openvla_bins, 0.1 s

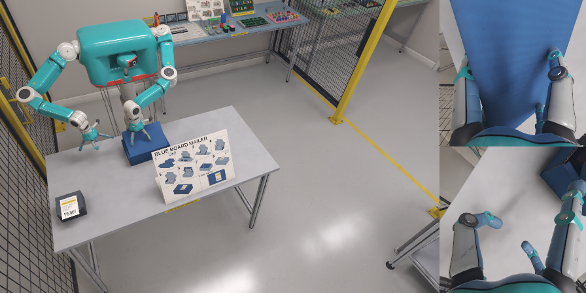R -707 -11 1644, 14 62 77, 38 69 -62, 46, tips 0 -30 111, 95 0 109, 0 30 111, -96 0 108. L -478 -57 1673, -4 69 72, 95 25 -18, 126, tips 0 74 123, 73 0 124, 0 -73 123, -74 0 123. Base. Camera 2185, 5 -68 -74

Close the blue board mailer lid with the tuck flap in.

124 121 118 124 126 138 93 128 128 128 128 128 128 128 128 128 128 128 128 127 129 130 122 130 126 238 128 127 128 128 128 128 128 128 128 128 128 128 128 128 128
